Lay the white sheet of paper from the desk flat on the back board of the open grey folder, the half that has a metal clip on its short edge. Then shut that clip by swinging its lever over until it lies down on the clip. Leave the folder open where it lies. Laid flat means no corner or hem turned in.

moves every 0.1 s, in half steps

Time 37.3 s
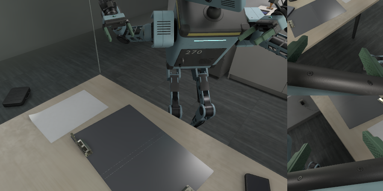C537 R473595490541553426412502452110e467624577 L605578444421557477493528596110e696606462

hold
R479508480502502501500 L484510481502496501500
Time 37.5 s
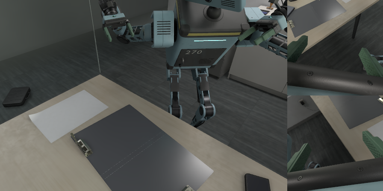C537 R473595489541553426412502453110e467624577 L604578443421557477492528596110e696606462

R447522449506506501500 L460526450503492502495
R424534428511508502500 L442538427504488505500
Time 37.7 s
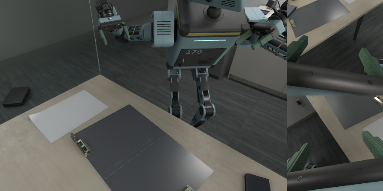C537 R466598483539556427411503455110e464622575 L599581437422557475489526596105e693608460

R420536423511510505500 L438540425504486505494
R423536423511510505500 L440544430504486505500
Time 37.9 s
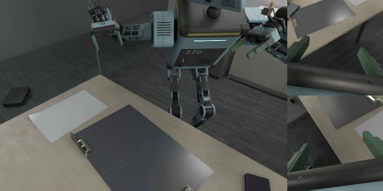C537 R458602474536559428409503458110e459619571 L592586429422556472483525595103e688610458

R426536422510510504500 L440546433504486505497
R428540418509510505500 L436552435506486506500
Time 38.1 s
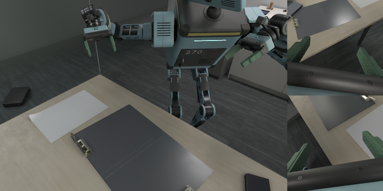C537 R450606466533562429408504461110e454616566 L586591421423555469478523595100e683613456

R432542419510510506500 L436558444506484506497
R436544416511512505500 L437564450504484505500
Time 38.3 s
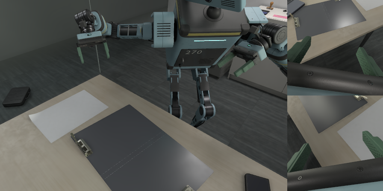C537 R443610457529566431407504464110e450613560 L579598416423555466472520594097e678616455

R442548415511512505500 L438564453504484505497
R445552413513512506500 L436568451506484506500
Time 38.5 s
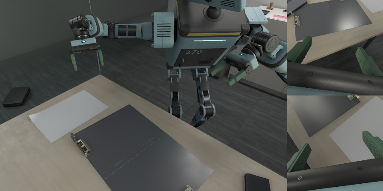C537 R437616448525569433405504468110e446610553 L572605410424554463467518593094e673620454

R451556411513514506500 L436568451506482506497
R452556414513514506500 L438566453506482506500
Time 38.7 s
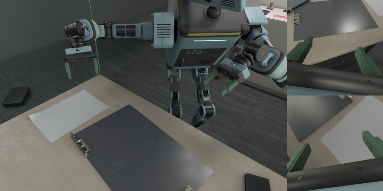C537 R432622438521573435404504473110e443606545 L565612405426553459460515591091e667623453

R446552416513512506500 L439564451506482506497
R439548416513512506500 L439562446506484506500
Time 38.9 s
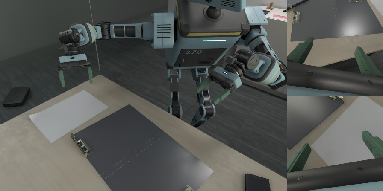C537 R426627429517577438403503477110e440603537 L559619400427553456455512588088e661627453

R435544418511512505500 L441562443506484506500
R433542417511512505500 L439560442506484506500
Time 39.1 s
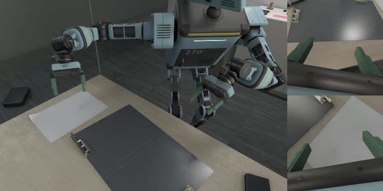C537 R418632420514580441402503481110e438600526 L552626393429552453450509586088e654629453

R432542419513512506500 L440560440504486505495
R436540424512512507500 L446556443504486505500
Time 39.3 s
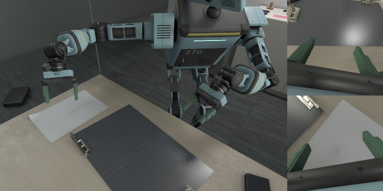C537 R411636412510583445401502485110e438597515 L546633387430552451445507584083e647630453

R443536432510510506500 L450552448504486505500
R449532441510510504500 L452546452504486505497
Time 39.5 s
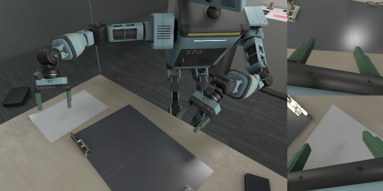C537 R405640405506585448401501489110e440595503 L540638382432552448441504581080e639631454

R468518464 L450550448506484506500
R489506487 L448554447506484506500
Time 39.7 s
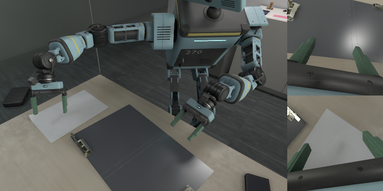C537 R403642402505586449400501491110e442593494 L535644376434552445437501577080e631630455

L466534467502490504500e449478504
hold
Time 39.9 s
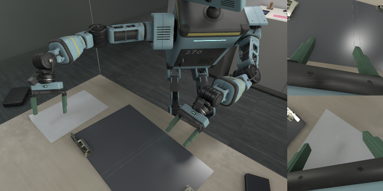C537 R403642402505586449400500491110e442593494 L532647373435551444435500576080e625627455

L503500495500498500500
R500500500
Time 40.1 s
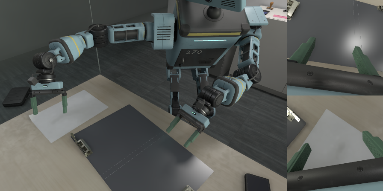C537 R403642402505586449400500491110e442593494 L532647373435552444434500575080e625627455

L500498500
hold
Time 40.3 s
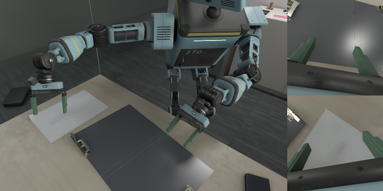C537 R403642402505586449400500491110e442593494 L532647373435552444434500575080e625627455

R500502500 L500504500
R497524501 L495526501
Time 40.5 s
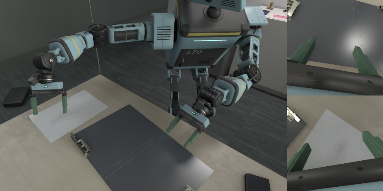C537 R403642402505586449400500491110e442593494 L532648373435551444434500575080e625627455

R495550501 L490546501500502500500
R496562502 L493544500
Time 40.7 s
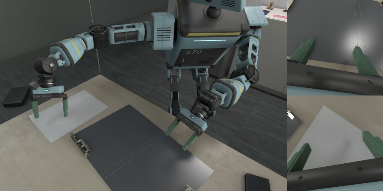C537 R402649402505586449400500491110e442594493 L531653373435552444435500576080e623628456

R496560502 L497526501
R497550501499502502500 L500518500
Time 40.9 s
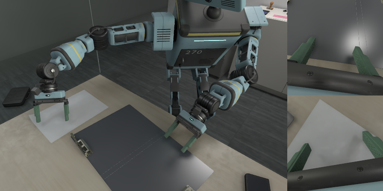C537 R402655402505586449400500491110e443596493 L531655373435551444435500576080e623629457

R500540500 L500518500
R500522500500500500500 L500512500
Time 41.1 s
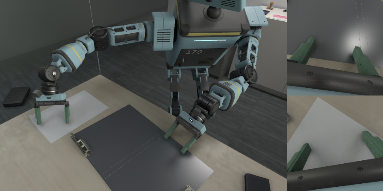C537 R402657402504585447400500492110e443597492 L531656373435551444435500576080e622629457

hold
R499518502
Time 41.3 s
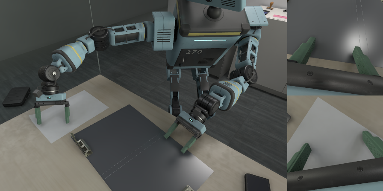C537 R402657402504585447400500492110e443597492 L531656373435551444435500576080e622630457

hold
R499518502504498500494
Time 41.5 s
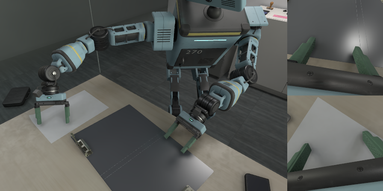C537 R402657402504585447400500492109e443597492 L531656373435550444435501576080e622630457

hold
hold
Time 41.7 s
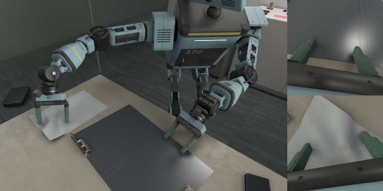C537 R402657402504585448400500491104e443597492 L531656373435550444435501576080e622630457

hold
hold
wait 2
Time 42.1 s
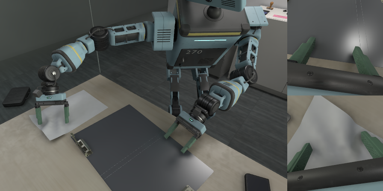C537 R402657402504585448400500491104e443597492 L531656373435550444435501576080e622630457

R518512532503490499500
R537508562504480500500
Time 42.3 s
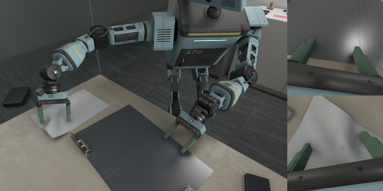C537 R404657406507585448401500487104e442597496 L531656373434550444435501576080e622630457

R545508579504474500503
R549506572502474501500
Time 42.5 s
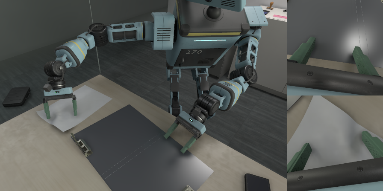C537 R410657414512585449403500478107e439597506 L531656373435550444435501576080e622630457

R552506553502476501497
R554508531503480499500
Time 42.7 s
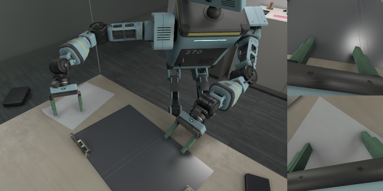C537 R415657419516585450405500470104e438598514 L531656373435550444435501576080e622630457

R552508504503488499500
R546506482
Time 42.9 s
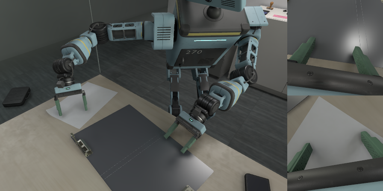C537 R421657419517586451406500467104e438599516 L531656373435550444435501576080e622630457

R542508469
R538508465502500501506
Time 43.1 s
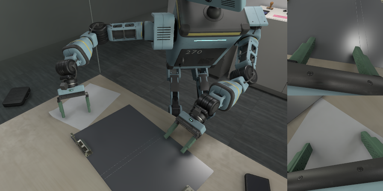C537 R425657415517586451406500467104e438598515 L531656373435550444435501576080e622630457

R536508464
R537508462
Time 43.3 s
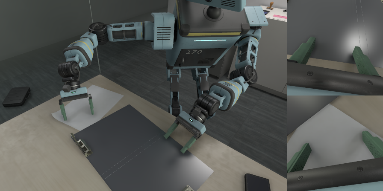C537 R429657411517586451406500467109e438598512 L531656373435550444435501576080e622630457

R536508461
R532504463
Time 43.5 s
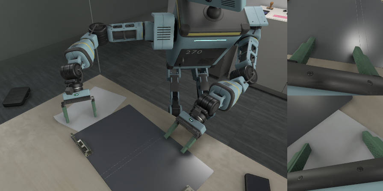C537 R433657407517586452406500467109e439597509 L531656373435550444435501576080e622630457

R521486478
R509468489500498500490
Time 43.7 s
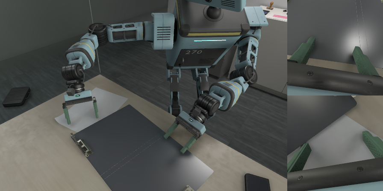C537 R435655406517586452406500467110e439597507 L530656373435550444435501576080e622630457

R513472487500486500485
R525490478502476501474
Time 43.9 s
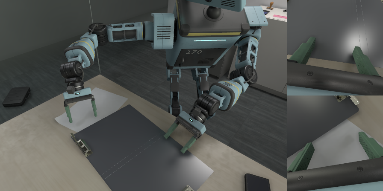C537 R436652404520586453408500460088e439596506 L531656373435550444435501576080e622630457

R531502472503470502500
R530502474503470502484
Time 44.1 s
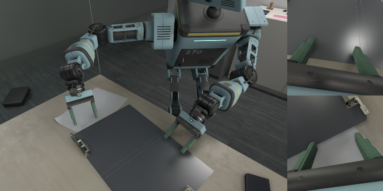C537 R440653401525587457413500450073e440595501 L531656373435550444435501576080e622630457

R530500474503470502500
R529502476503470502484
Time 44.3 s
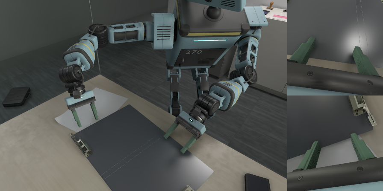C537 R443652398528588461419500441058e442594496 L531656373435550444435501576080e622630457

R530502474502470501500
R528502477502472501500
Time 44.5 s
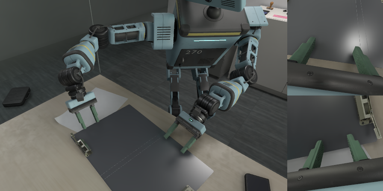C537 R446653396532588465427500432050e443594491 L531656373435550444435501576080e622630457

R518502485502482501500
hold
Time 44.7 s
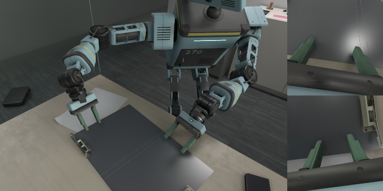C537 R448653395534588467430500428050e445593487 L531656373435550444435501576080e622630457

hold
hold
hold
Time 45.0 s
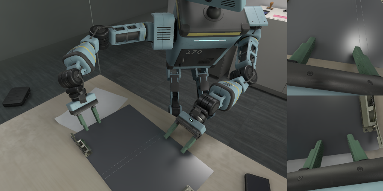C537 R448653395534588467430500428050e445593487 L531656373435550444435501576080e622630457

hold
R497502498
hold
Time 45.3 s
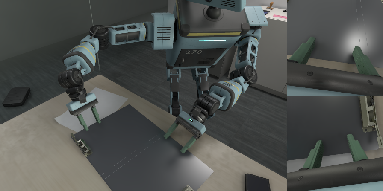C537 R447653395534588467430500428050e445593487 L531656373435550444435501576080e622630457

hold
hold
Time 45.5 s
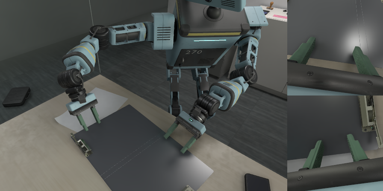C537 R447653395534588467430500428050e445593487 L531656373435550444435501576080e622630457

R500514500
R500526500
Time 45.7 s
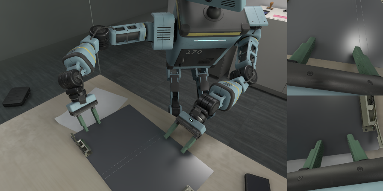C537 R447655395533588467430500428050e445593487 L531656373435550444435501576080e622630457

R498526499
R499520497
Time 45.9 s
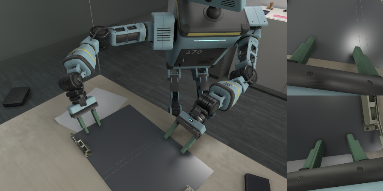C537 R447657395534588467430500429050e445594486 L531656373435551444435501576080e622630457

R501512498
R500508500
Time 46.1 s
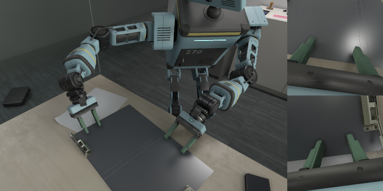C537 R447657395533588466430499429050e445594486 L531656373435551444435501576080e622630457

R500492500e499504502
R499474502503502499520
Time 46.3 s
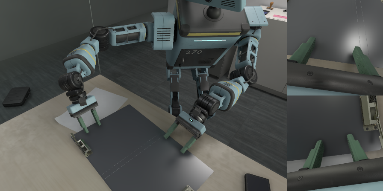C537 R447655395533588467430500429050e445594487 L530656373434550444435501576080e622630457

R484474514498514499500
R468488530497528498537
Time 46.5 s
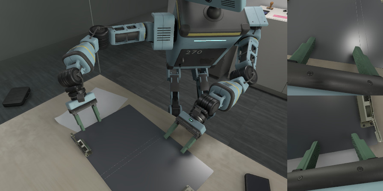C537 R445653397531588464425499434074e444594489 L531656373434550444435501576080e622630457

R457500539497534498500
R456500537497534498529
